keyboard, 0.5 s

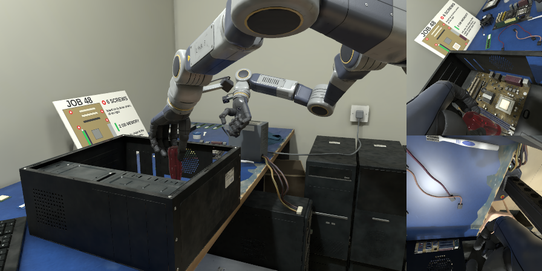R 72 239 1103, -65 24 -73, 50 85 -16, 8, tips 18 31 106, 18 63 108, 7 44 74, -10 40 66, -21 39 59. L -68 225 748, -1 100 0, 51 1 -86, 22, tips 16 -30 124, 21 -65 124, 4 -68 125, -12 -59 120, -28 -65 109. Base. Camera 411, 0 24 97, 100 2 0

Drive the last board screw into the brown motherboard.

L> a1 s2 e41 x15
